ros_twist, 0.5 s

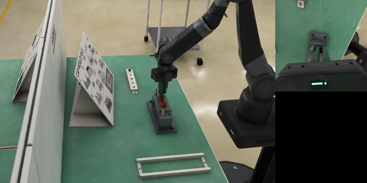R 447 -153 94, 0 0 -100, -96 -28 0, 11. Base. Camera 797 1026 917, -16 -81 -56, -99 17 4

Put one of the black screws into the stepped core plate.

twist: {linear: {x: 0.000, y: -0.001, z: -0.002}, angular: {x: 0.00, y: 0.00, z: -1.44}}
gripper: {position: 0.000}
cmd_vel: {linear: {x: 0.000, y: 0.000}, angular: {z: 0.000}}
